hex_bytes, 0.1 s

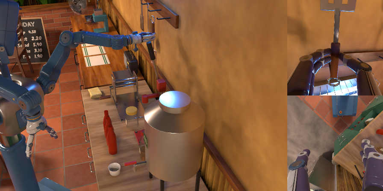R -476 864 981, 0 100 0, 50 0 87, 126, tips 0 -75 146, 12 74 147, -12 74 147. L 34 641 1717, 88 1 48, -48 1 88, 16, tips 0 16 144, 12 -16 146, -12 -16 146. Camera 1287, -1 53 85, 100 3 0

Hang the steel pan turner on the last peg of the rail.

8008008008008008000008008008008008008008008008008067F2861865817822FDB800800800800800800800800800
